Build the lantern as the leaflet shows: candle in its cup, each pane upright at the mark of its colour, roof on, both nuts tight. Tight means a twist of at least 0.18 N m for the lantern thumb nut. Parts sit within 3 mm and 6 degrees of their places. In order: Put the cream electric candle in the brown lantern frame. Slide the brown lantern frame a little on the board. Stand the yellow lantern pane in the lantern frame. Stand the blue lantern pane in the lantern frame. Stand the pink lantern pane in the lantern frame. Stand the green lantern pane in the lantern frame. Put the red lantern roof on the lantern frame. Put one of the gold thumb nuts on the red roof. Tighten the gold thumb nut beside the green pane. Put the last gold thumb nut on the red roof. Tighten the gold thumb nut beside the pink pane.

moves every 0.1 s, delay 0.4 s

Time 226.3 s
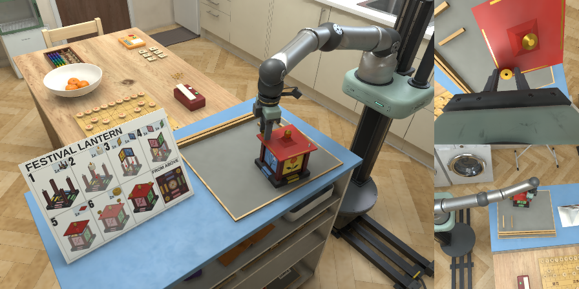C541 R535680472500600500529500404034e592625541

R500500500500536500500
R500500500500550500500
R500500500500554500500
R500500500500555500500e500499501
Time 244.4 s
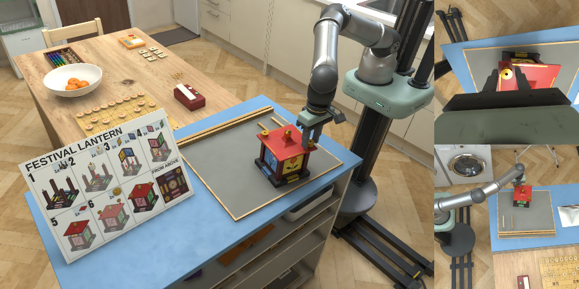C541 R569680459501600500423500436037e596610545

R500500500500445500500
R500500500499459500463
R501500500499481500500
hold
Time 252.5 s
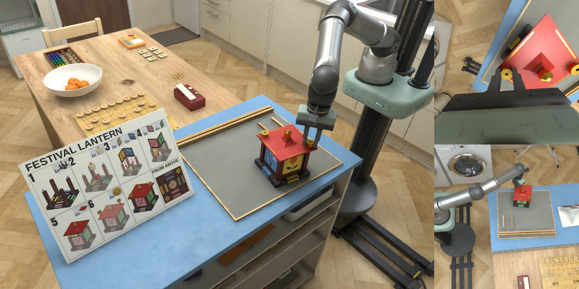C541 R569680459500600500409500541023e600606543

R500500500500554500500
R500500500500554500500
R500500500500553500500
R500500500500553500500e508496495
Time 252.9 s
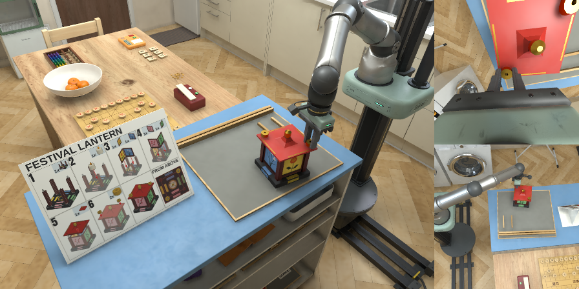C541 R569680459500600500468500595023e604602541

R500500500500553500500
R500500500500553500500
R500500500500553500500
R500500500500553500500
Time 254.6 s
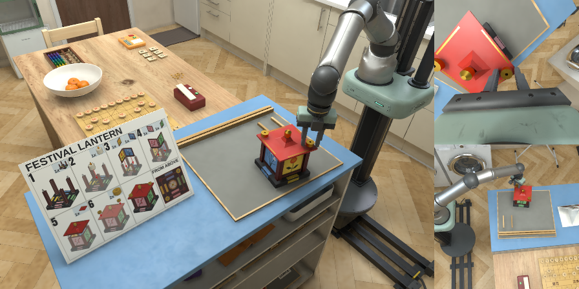C541 R569680459500600500599500487034e614597534

R500500500500446500500
R500501500500445500500
R500500500500445500500
R500500500500445500500e489506507
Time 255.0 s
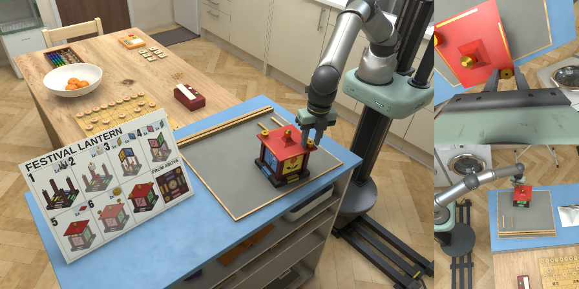C541 R570680459500600500595500533034e612598535

R500500500500445500500
R500500500500446500500
R500500500500446500500
R500500500500445500500e489509506
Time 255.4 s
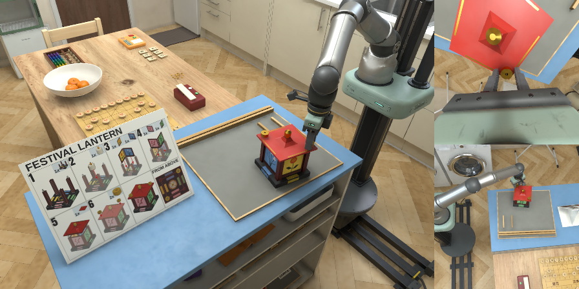C541 R570680459499600500538500592034e608600538

R499500500500445500500
R499500500500446500500
R501501500500446500500
R501500500500445500500e491509504
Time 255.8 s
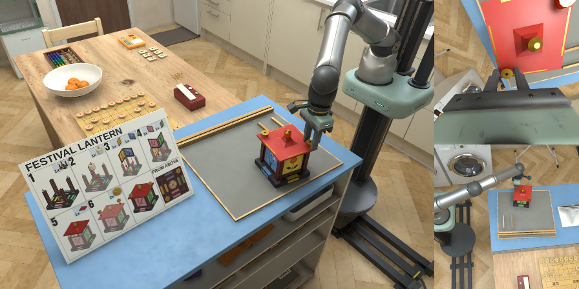C541 R570680459500600500457500590034e604602541

R500500501500445500500
R499501500500446500500
R500500500500446501500
R500500500500445501500e493510504
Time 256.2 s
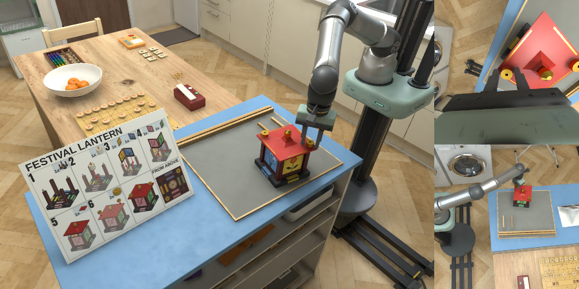C541 R570680459500600499404500527034e600606543

R500500500500445500500
R500501500500446500500
R500500500500445500500
R500500500500445500500e494510502
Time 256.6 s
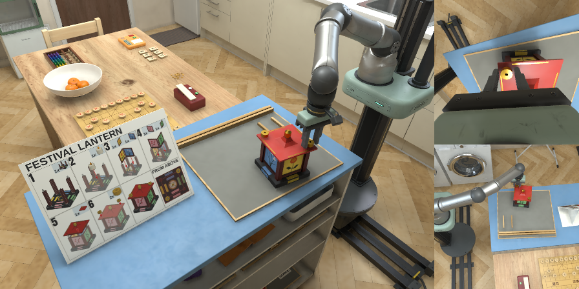C541 R569680459500600500416500446034e597609545

R500500500500446500500
R500500500500446500500
R500500500500458500466
R500500500500480500500
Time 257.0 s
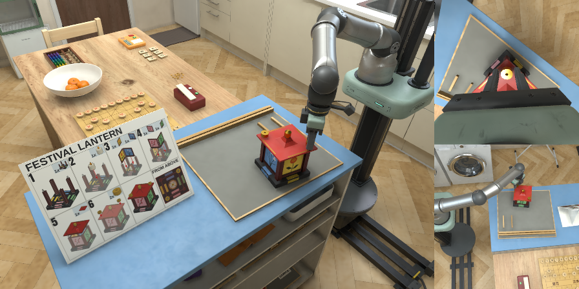C541 R570680459500600500485500401034e594613546

hold
hold
hold
hold
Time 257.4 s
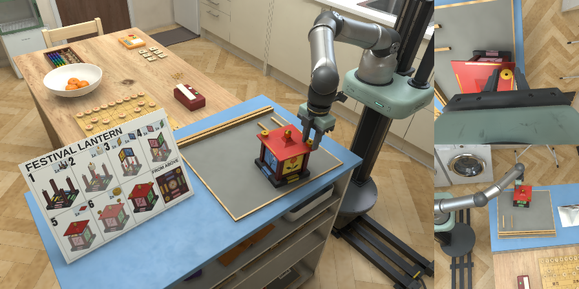C541 R569680459500600501557500418034e592617546

R500500500500512500500e499501501
R500500500500535500500
R500500500500550500500
R500500500500554500500e504493499
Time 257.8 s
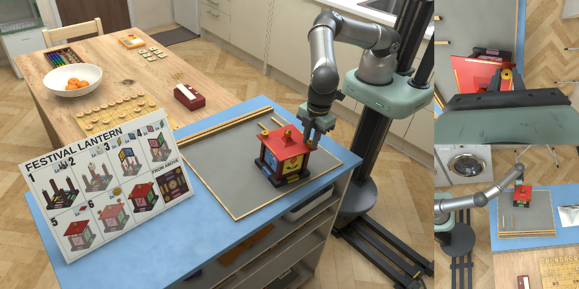C541 R570680459500600500561500421023e592617547

R500500500500555500500
R500500500500555500500
R500500500500555500500e505493498
R500500500500555500500
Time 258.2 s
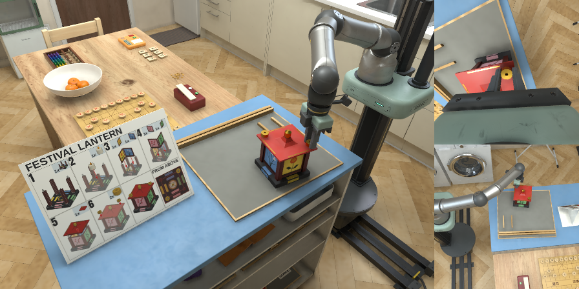C541 R570680459500600500519500402023e593615546

R500500500500555500500
R500500500500555500500
R500500500500555500500e506492497
R500500500500555500500
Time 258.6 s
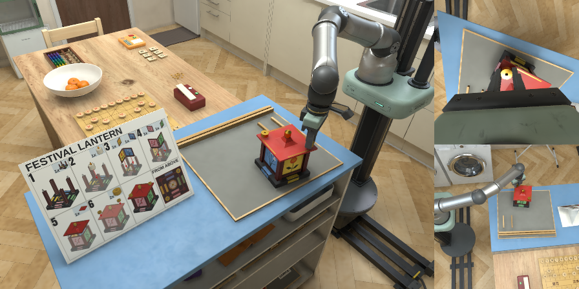C541 R570680459500600500439500421023e595612545

R500500500500555500500
R500501500500555499500
R500501500500554499500e507494496
R500500500500554500500
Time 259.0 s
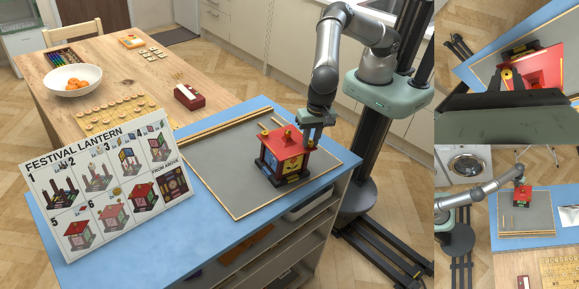C541 R569680459500600500400500494023e598608544

R500500500500555500500e507494496
R500500500500555500500
R500500500500555500500
R500501500500555500500
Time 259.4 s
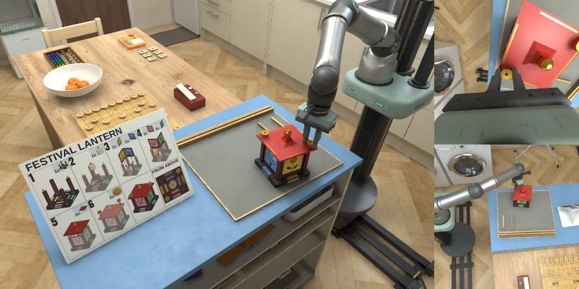C541 R569680459500600500429500570023e602604542

R500501500500555500500e508495495
R500501500500555500500
R500500500500555500500
R500501500500554500500
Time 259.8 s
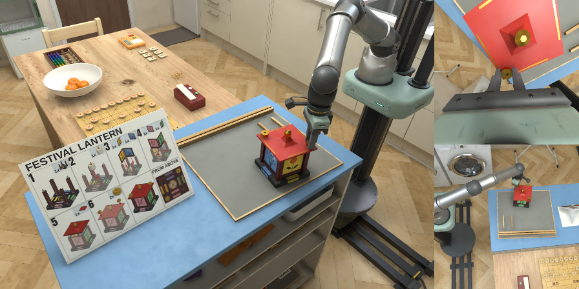C541 R569680459500600500506500600023e606601540

R500501500500554500500e508497494
R500501500500555500500
R500501500500543500500
R500500500500520500500
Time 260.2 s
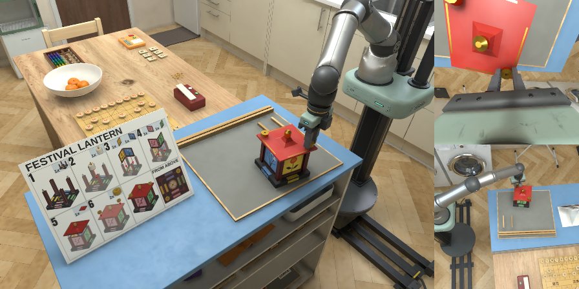C541 R569680459499600500579500561023e610599537

hold
hold
R500500500500500500511
hold
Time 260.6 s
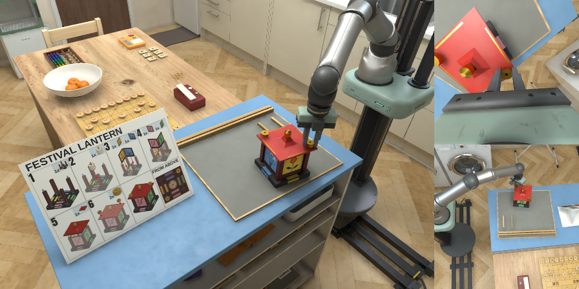C541 R569680459500600500599500489023e614597534

hold
hold
R500500500500496500500
R500500500500476500500
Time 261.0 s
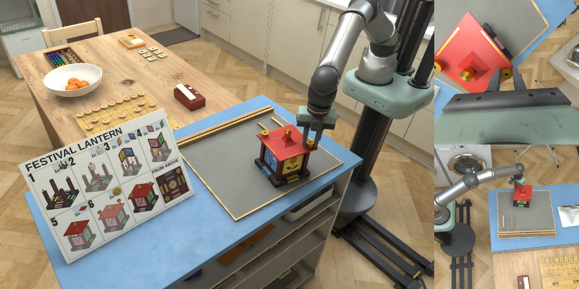C541 R569680459500600500599500485035e614597534

R500500500500455500500
R500500500500447500500e488505508
R500501500500446500500
R499501500500446500500
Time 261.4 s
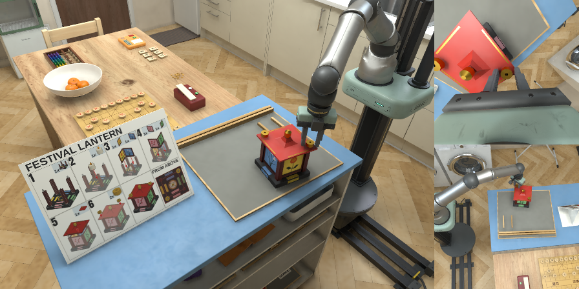C541 R570680459500600500600500493034e614597534

R500500499500445500500
R500499500500445500500
R500500500500445500500e488507508
R500501500500446500500
